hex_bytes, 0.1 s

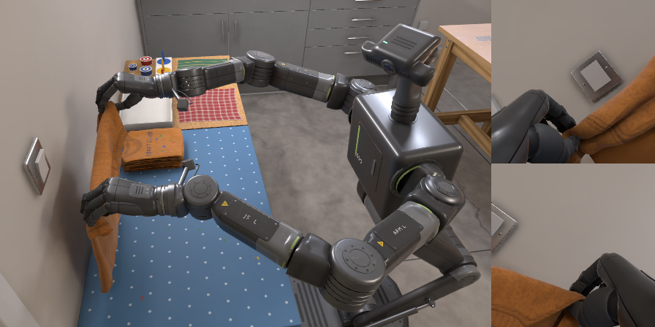R -336 527 792, -74 64 -18, -62 -77 -16, 0, tips 11 46 122, 17 55 125, 3 56 126, -12 49 122, -27 51 110. L -289 582 509, -76 64 -5, 64 77 4, 0, tips 12 -46 122, 17 -59 126, 3 -59 125, -12 -52 122, -28 -54 109. Base. Camera 1714, 1 66 75, 100 -2 0

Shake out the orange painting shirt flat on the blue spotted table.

8067A78408218107FDFFF8008008008008008008008008008008008008008008007FF8558467DF80980CFFF800800800800800800800800800800800800800800800800800800
